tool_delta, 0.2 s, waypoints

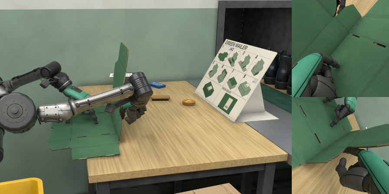R -25 412 1037, 28 92 28, -50 -11 86, 0, tips 33 78 94, 32 125 113, 6 40 64, -10 38 59, -22 38 55. L -235 447 1172, 7 100 -1, -99 7 15, 69, tips 15 13 122, 16 -97 126, 6 -43 74, -10 -40 66, -22 -39 60. Base. Camera 1211, 0 29 96, 100 0 0

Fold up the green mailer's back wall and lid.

R506503496502501498500t500500500i488508493m500500500r500499500l500500500 L499501506499500499483t502495501i498504500m500500500r500500500l501500500 B500500500
